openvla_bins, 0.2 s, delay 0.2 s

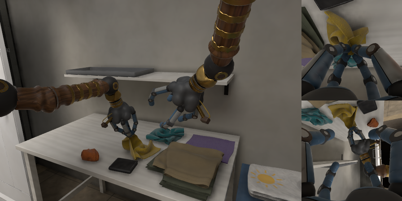R 63 39 780, -45 48 75, -85 -48 -20, 110, tips 0 -65 179, 64 0 179, 0 65 179, -65 0 179. L -111 163 1036, 25 81 53, -95 32 -4, 5, tips 0 11 179, 13 -2 180, 2 -14 181, -16 0 178. Base. Camera 545, -3 -97 -25

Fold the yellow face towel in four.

128 128 128 128 128 128 144 128 128 128 128 128 128 128 128 128 128 128 128 128 126 128 128 128 127 0 128 128 128 128 128 128 128 128 128 128 128 128 128 128 128
